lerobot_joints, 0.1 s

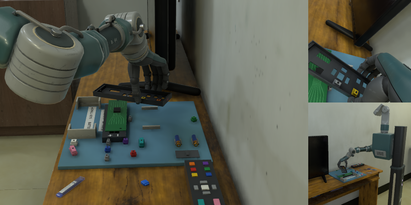R joints 56 41 -75 102 55 -48 13, 542 -26 91, 5 2 -100, 66 75 5, 52, tips 15 13 125, 21 79 125, 4 80 125, -12 79 122, -28 77 109. Torso joints 626. Base. Camera 253 -1047 516, 27 88 -39, 95 -30 -1
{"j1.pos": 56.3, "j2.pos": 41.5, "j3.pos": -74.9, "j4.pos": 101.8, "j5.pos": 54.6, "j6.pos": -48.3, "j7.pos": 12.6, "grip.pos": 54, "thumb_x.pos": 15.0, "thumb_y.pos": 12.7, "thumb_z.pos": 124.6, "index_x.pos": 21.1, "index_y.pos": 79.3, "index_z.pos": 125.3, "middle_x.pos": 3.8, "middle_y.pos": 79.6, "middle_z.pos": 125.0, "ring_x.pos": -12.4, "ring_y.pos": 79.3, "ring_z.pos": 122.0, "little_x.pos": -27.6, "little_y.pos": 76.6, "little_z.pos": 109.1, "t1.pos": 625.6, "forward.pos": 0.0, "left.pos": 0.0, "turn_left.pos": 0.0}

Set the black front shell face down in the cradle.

{"j1.pos": 58.5, "j2.pos": 41.6, "j3.pos": -77.3, "j4.pos": 99.8, "j5.pos": 70.4, "j6.pos": -45.0, "j7.pos": -9.4, "grip.pos": 38, "thumb_x.pos": 15.3, "thumb_y.pos": 24.3, "thumb_z.pos": 123.4, "index_x.pos": 21.0, "index_y.pos": 73.2, "index_z.pos": 124.5, "middle_x.pos": 3.8, "middle_y.pos": 76.3, "middle_z.pos": 124.6, "ring_x.pos": -12.2, "ring_y.pos": 77.1, "ring_z.pos": 121.8, "little_x.pos": -27.5, "little_y.pos": 76.5, "little_z.pos": 109.1, "t1.pos": 625.6, "forward.pos": -0.1, "left.pos": 0.1, "turn_left.pos": 0.0}
